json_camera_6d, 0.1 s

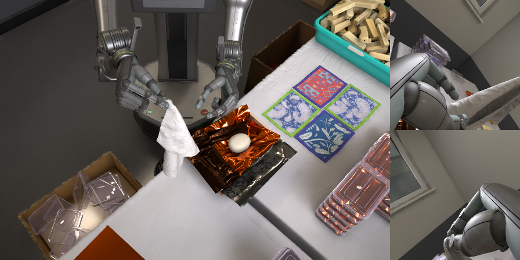R -75 -64 800, 82 58 -5, -42 52 -74, 0, tips 15 47 149, 20 60 149, 7 54 74, -12 51 67, -26 50 60. L 31 -61 1005, -72 65 -25, -69 -62 38, 16, tips 18 -32 148, 18 -79 149, 7 -52 89, -12 -48 79, -25 -46 71. Camera 1842, 2 -55 -84
{"right": {"position": [-0.075, -0.064, 0.800], "rotation": [0.400, -0.629, -0.666, -0.417, 0.522, -0.744], "gripper": 0.000, "thumb": [0.015, 0.047, 0.149], "index": [0.020, 0.060, 0.149], "middle": [0.007, 0.054, 0.074], "ring": [-0.012, 0.051, 0.067], "little": [-0.026, 0.050, 0.060]}, "left": {"position": [0.031, -0.061, 1.005], "rotation": [-0.093, -0.445, -0.891, -0.690, -0.616, 0.380], "gripper": 0.016, "thumb": [0.018, -0.032, 0.148], "index": [0.018, -0.079, 0.149], "middle": [0.007, -0.052, 0.089], "ring": [-0.012, -0.048, 0.079], "little": [-0.025, -0.046, 0.071]}}

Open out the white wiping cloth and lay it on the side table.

{"right": {"position": [-0.075, -0.064, 0.800], "rotation": [0.400, -0.630, -0.666, -0.417, 0.522, -0.744], "gripper": 0.000, "thumb": [0.020, 0.066, 0.143], "index": [0.022, 0.045, 0.144], "middle": [0.007, 0.054, 0.074], "ring": [-0.012, 0.051, 0.067], "little": [-0.025, 0.049, 0.061]}, "left": {"position": [0.031, -0.061, 1.005], "rotation": [-0.093, -0.444, -0.891, -0.690, -0.616, 0.379], "gripper": 0.016, "thumb": [0.018, -0.031, 0.148], "index": [0.018, -0.079, 0.149], "middle": [0.007, -0.052, 0.089], "ring": [-0.012, -0.048, 0.079], "little": [-0.025, -0.046, 0.071]}}
